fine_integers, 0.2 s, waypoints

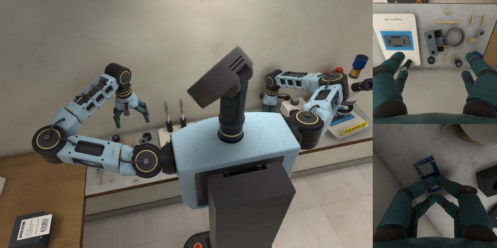R 514 -354 867, 1 1 -100, -91 41 0, 0, tips 19 -3 131, 19 7 131, -19 7 131, -19 -4 131. L 381 295 1121, 0 0 -100, 0 100 0, 99, tips 19 58 131, 19 -58 131, -19 -58 131, -19 58 131. Base. Camera -397 161 1875, 68 -7 -73, -18 -98 -8
51417,-35441,86732,-17050,26209,64,0,1873,-341,13052,1857,742,13116,-1857,744,13098,-1857,-350,13066,38106,29528,112105,-15,31405,-28,9940,1857,5807,13127,1857,-5753,13149,-1857,-5831,13132,-1857,5849,13099,0,0,0

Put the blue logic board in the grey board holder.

51034,-31022,86580,-17736,25761,78,0,1863,623,12638,1857,-793,12388,-1857,-661,12398,-1857,1049,12278,38117,29494,112110,-15,31402,-48,9958,1857,5815,13126,1857,-5773,13144,-1857,-5803,13140,-1857,5849,13103,-3,3,0
